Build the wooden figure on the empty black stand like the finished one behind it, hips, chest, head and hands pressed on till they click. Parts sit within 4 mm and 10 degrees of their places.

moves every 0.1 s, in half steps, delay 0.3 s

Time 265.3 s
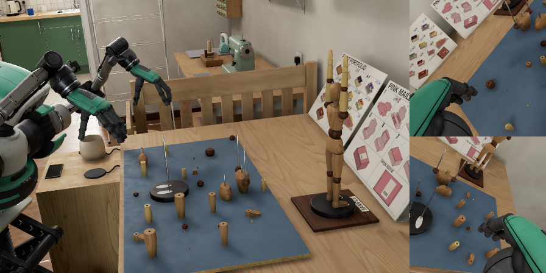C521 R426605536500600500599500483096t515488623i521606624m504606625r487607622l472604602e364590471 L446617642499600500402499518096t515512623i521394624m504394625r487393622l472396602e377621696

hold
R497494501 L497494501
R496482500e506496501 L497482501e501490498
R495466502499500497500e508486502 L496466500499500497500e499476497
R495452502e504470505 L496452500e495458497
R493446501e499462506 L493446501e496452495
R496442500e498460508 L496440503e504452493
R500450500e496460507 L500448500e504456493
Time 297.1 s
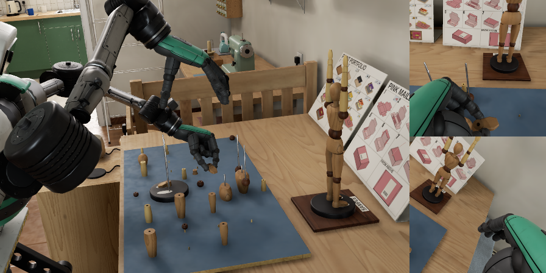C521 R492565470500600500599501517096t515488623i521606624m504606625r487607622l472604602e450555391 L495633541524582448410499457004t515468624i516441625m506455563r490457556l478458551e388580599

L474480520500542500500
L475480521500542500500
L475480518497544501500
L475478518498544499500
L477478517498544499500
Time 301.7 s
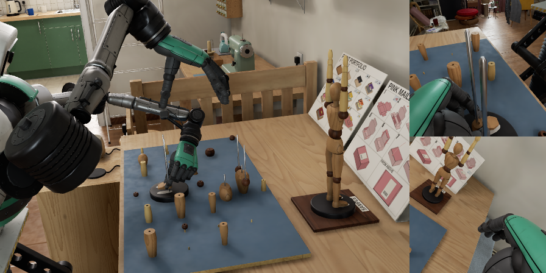C521 R492565470500600500599500517096t515488623i521606624m504606625r487607622l472604602e450555391 L463658561447583486479504598004t516467624i516440625m506455562r490457556l478458551e409593589

hold
L500498500
Lt500494498i501507498
Lt500499500i500501500
Lt500501500i500499500
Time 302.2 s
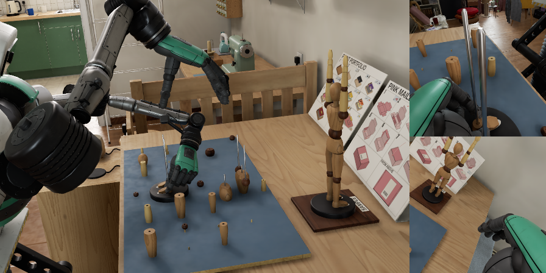C521 R492565470500600500599500517096t515488623i521606624m504606625r487607622l472604602e450555391 L463660561447584486480504598004t516466624i516440625m506455562r490457556l478458551e409594589

Lt500501500i500498500
Lt500502500i500498500
Lt500503500i499497500
Lt500503500i499497500
Li500497500m500500502r500501502l500501501
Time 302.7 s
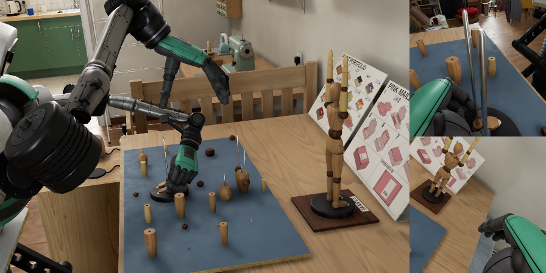C521 R492565470500600500599500517096t515488623i521606624m504606625r487607622l472604602e450555391 L463660561447584486480504598007t515469624i516438626m506455562r490457556l478458551e409594589

Lm500501507r500503503l501503503
Lr500503503
L504496502t500501500r500502503l501501505
L510486503m500500504r500499504l500500504
L517476502m500500502r500499504
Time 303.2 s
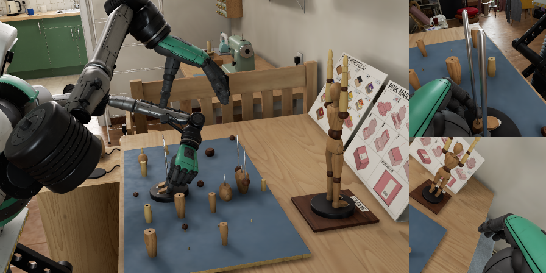C521 R492565470500600500599500517096t515488623i521606624m504606625r487607622l472604602e450555391 L463660561447584486480504598011t515471624i516434626m506456566r490459558l478460552e409594589

L523470503502498501500m500501503r500499503l500500503
L522472505502494501500m500500502r500500502
L516480504500486500500m500500502r500500502
L510486503501478498500t500506501i500495500m500499502r500500502l500500501
L510486503501470498500t500507501i500493500e471486521
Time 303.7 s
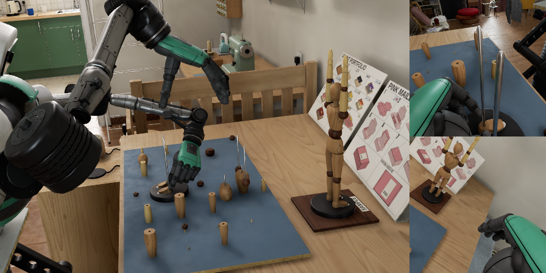C521 R492565470500600500599500517096t515488623i521606624m504606625r487607622l472604602e450555391 L467655562447584486479503598012t515472624i516434626m506457572r490459563l478461558e412592587

L512484502501464498500t500506500
L514482499501460498500i499497500r500501501l501500501
L518482496501460498500
L520482492501460498500
L522484489503460499500
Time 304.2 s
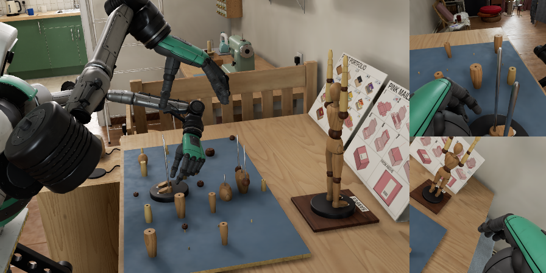C521 R492565470500600500599500517096t515488623i521606624m504606625r487607622l472604602e450555391 L471651562452584475456502590022t515478625i516428626m507456574r490459565l478461559e405590592

L525484484504460497500
L529486475504460497500
L533488468504460497500e479484509
L534490461505460496500
L537492456505460496500
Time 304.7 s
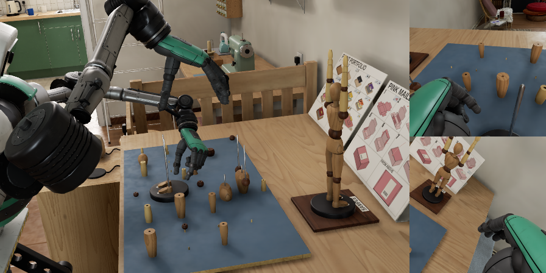C521 R492565470500600500599501517096t515488623i521606624m504606625r487607622l472604602e450555391 L477647559465586462428501570022t515479624i515427626m507456574r490460566l479461560e397588596

L537494456506462497500
L534496457505462498500
L530498460505460498500
L526500464505460498500
L521498468505460498500
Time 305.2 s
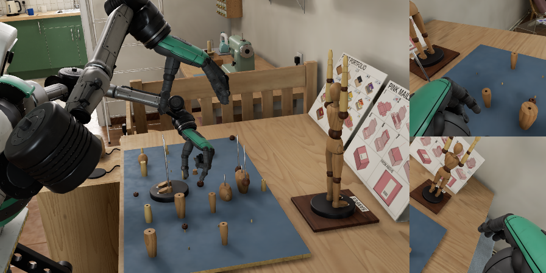C521 R492565470500600500599500517096t515488623i521606624m504606625r487607622l472604602e450555391 L486646548481588457409501542022t515479624i515427626m507456574r490460566l479461560e394584597

L516500474504460500500e509470496
L511500479504458500500
L508500481504458500500
L504504484502460501500
L502504488502460501500
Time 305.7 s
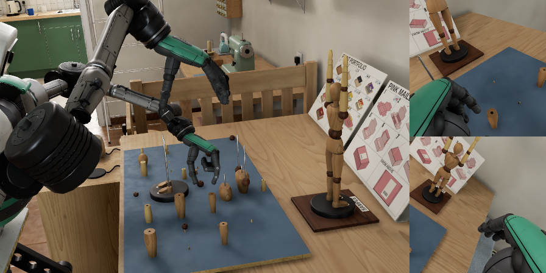C521 R492565470500600500599500517096t515488623i521606624m504606625r487607622l472604602e450555391 L493646540496590457400500508022t515479624i515427626m507456574r490460566l479461560e396578597

L501504489502460501500
L498502490502458501500
L497504494502460501500
L496502495502466501500
L496502495500474500500e512498495
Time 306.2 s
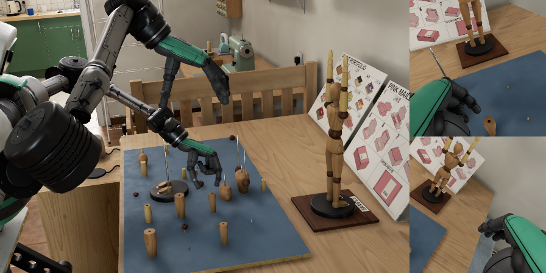C521 R492565470500600500599501517096t515488623i521606624m504606625r487607622l472604602e450555391 L494647537510591460403499474022t515479624i515427626m507456574r490460566l479461560e398578596

L496502498500482500500
L498502499500490500500
L498500499500496500500
hold
hold
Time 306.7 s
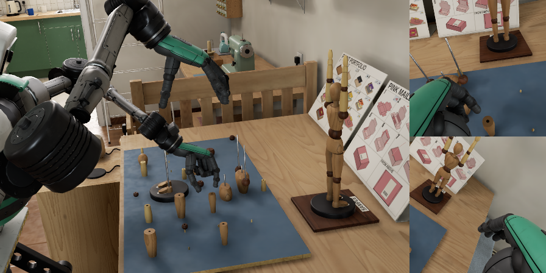C521 R492565470500600500599500517096t515488623i521606624m504606625r487607622l472604602e450555391 L493648536519591464412499452022t515479624i515427626m507456574r490460566l479461560e400578595

hold
L506506497
L513514493
L515528492
L514538496t500497500i500505499
L508534497
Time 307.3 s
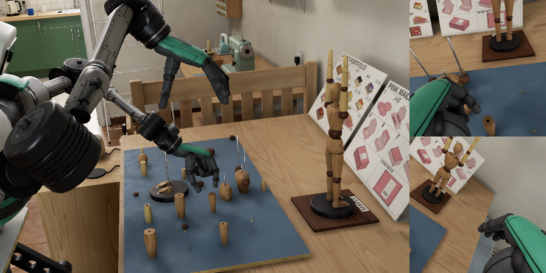C521 R491565470500600500599500517096t515488623i521606624m504606625r487607622l472604602e450555391 L494648535519591464413499451022t515479624i515427626m507456574r490460566l479461560e401579594

L503524499t500493499i501508498m500500499r500499498l500500498
L500512500t500497500i500501500m500500501r500499500l500501500
Lt500497500i500503500m499500500
Lt500501501i500498501m500500501r500500501l500500501
Lt500498500i500502500
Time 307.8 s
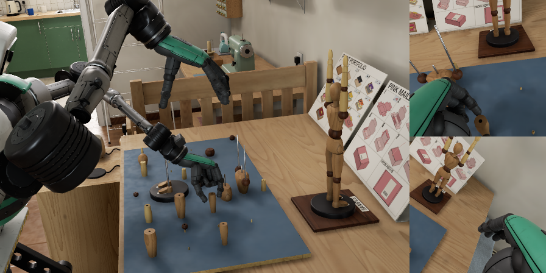C521 R492565470500600500599500517096t515488623i521606624m504606625r487607622l472604602e450555391 L496656534519591464413499451015t515475624i515433624m507456573r490460565l479461559e405582593

Lt501493499i501506499m500500498r500500498l500499498
Lt500496500i500504500m499500500r500501500l501500500
Lt500497500i500503500l501500500
Lt499500500i499499500m500500501r500500501l500500501
Lt500495499i500504499m500500499r500499499l500500499
Lt500490497i501509497m501500497r500500497l500500497
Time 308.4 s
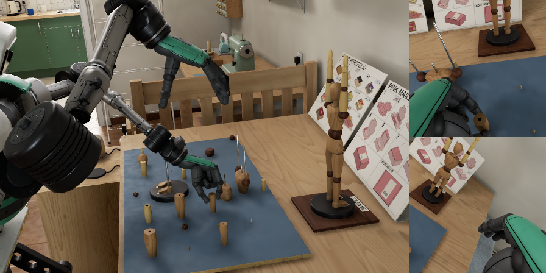C521 R492565470500600500599500517096t515488623i521606624m504606625r487607622l472604602e450555391 L496656534519591464413499451009t516470624i516436625m506456573r490460565l479461559e405582593

Lt501489497i502511497
Lt501489497i502511497m500500497r500500497
Lm500500497r500500497l501500498
Lm500500497l501499498
Li501510497m500500497r499500497l501499498
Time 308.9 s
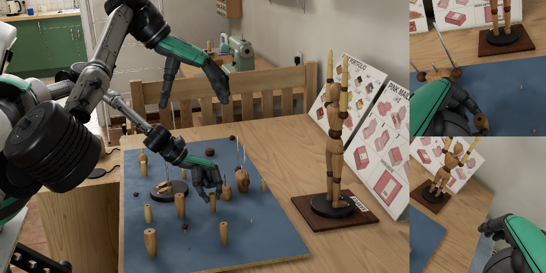C521 R492565470500600500599500517096t515488623i521606624m504606625r487607622l472604602e450555391 L496656534519591464413499451006t515468624i516437625m507456571r491460563l479461557e405582593

Lm500500497r499500497l500500498
hold
L498494499m500500497r500499497l500500498
L498484499
L496468503
L494452508m500499498r500499499l500499499e481478510
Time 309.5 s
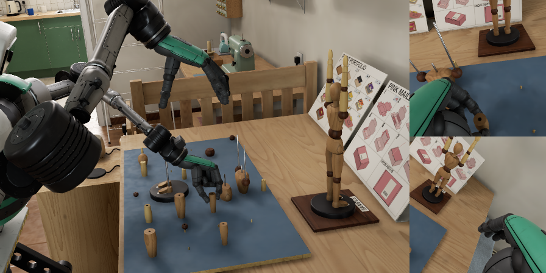C521 R492565470500600500599500517096t515488623i521606624m504606625r487607622l472604602e450555391 L496656534519591464413499451006t515468624i516438625m507456566r490460558l479460553e405582593

L482436517e464472517
L467424532502500501500
L456416545r499498499l500499499
L450418553
L450420557
